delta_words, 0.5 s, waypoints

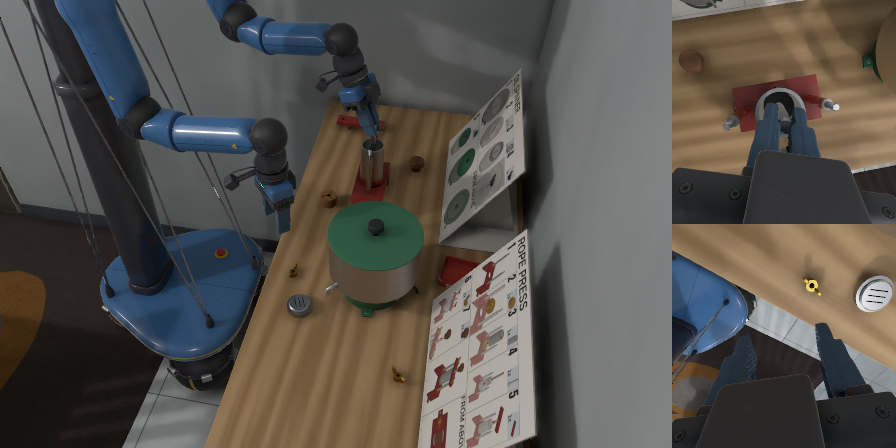R -133 930 943, 0 100 0, 50 0 -87, 58. L 87 850 1167, 34 92 -20, -51 0 -86, 13. Base. Camera 1083, 0 71 70, 100 0 0

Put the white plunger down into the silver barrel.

R right 0 L down 2 tipaway 0 open 27 B500500500
